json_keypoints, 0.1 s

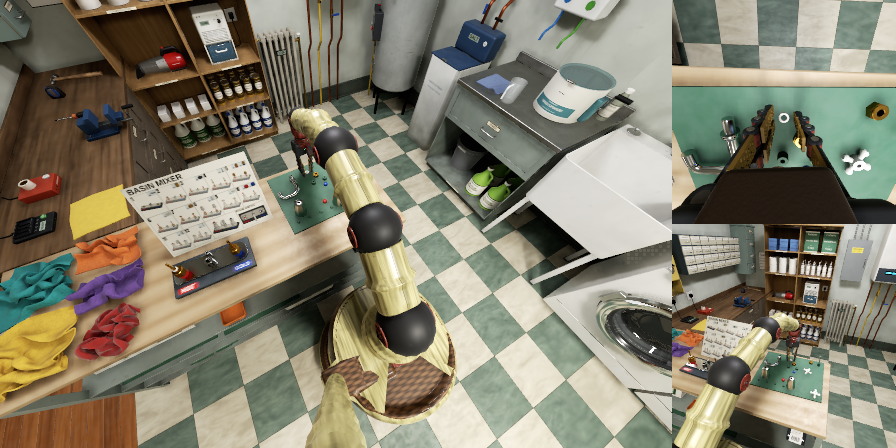R 830 2 29, -1 0 -100, 17 -99 0, 32. Base. Camera 43 166 860, 46 -19 -87, -38 -93 0
{"arm": {"points": [830.8, 1.6, 148.7, 825.2, 27.3, 28.8, 833.9, -23.7, 28.6]}, "base": [0.0, 0.0, 0.000]}

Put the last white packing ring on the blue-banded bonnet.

{"arm": {"points": [830.2, 2.0, 145.9, 825.8, 22.7, 25.9, 832.8, -18.5, 25.9]}, "base": [0.1, 0.1, 0.000]}
